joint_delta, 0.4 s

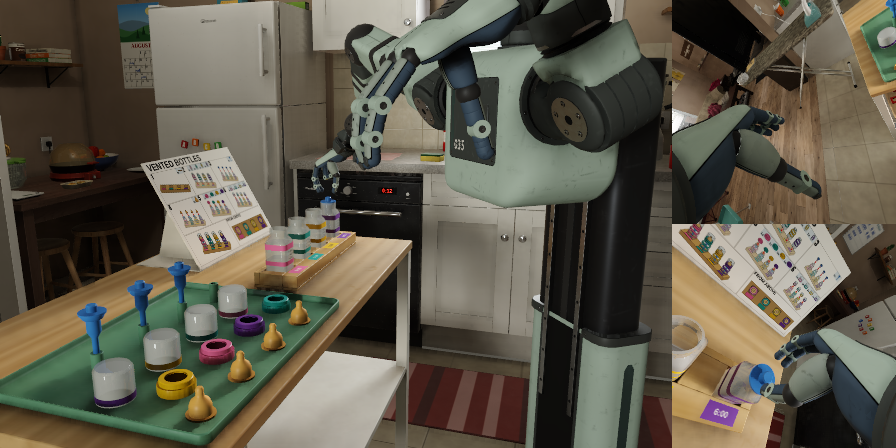R joints 148 58 -88 80 -46 1 -13, 167 -748 168, -1 0 -100, 64 -77 -1, 34, tips 12 15 104, 20 62 105, 5 61 105, -8 35 51. L joints 153 -7 -77 119 -69 -18 -21, 386 406 396, 0 0 -100, -100 0 0, 81, tips 13 10 103, 18 -89 104, 3 -90 105, -11 -90 102. Torso joints 792. Base. Camera 571 820 442, -26 -94 -23, -96 27 -1

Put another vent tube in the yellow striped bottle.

R451374596684533568454499t501501500i500501500m500500500r500499504 L500499500501500500500500 B500500500
